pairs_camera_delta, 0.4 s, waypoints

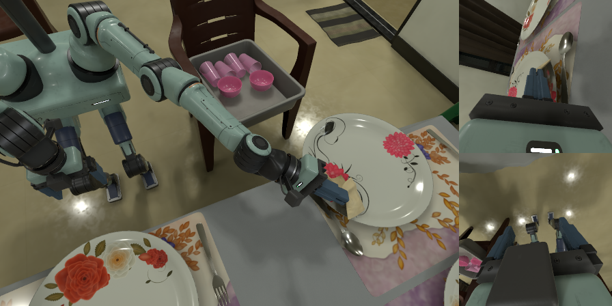R -362 78 613, -2 50 87, -92 32 -21, 94. L 248 96 562, 89 43 13, -40 64 66, 2. Camera 1333, 2 -50 -87

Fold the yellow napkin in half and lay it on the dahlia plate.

L: position x=+19 y=-52 z=-29 rotation rx=+0.1 ry=+0.0 rz=+0.0 grip=-2
